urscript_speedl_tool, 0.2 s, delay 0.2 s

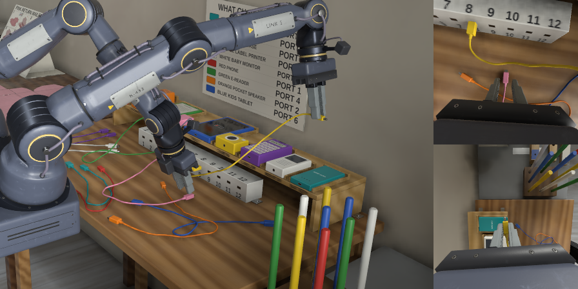R 257 398 1290, 18 97 -19, -71 -1 -71, 11. L -48 655 1407, 27 93 26, 70 0 -72, 26. Base. Camera 696, 2 35 94, 100 -5 0

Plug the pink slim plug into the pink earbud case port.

speedl(in_tool([0.000, 0.000, 0.000, 0.00, 0.00, 0.00]), a=5) # right
rq_move(255) # right
speedl(in_tool([0.001, 0.002, 0.037, 0.00, 0.00, 0.00]), a=5) # left
rq_move(195) # left
set_base([0.000, 0.000, 0.00])
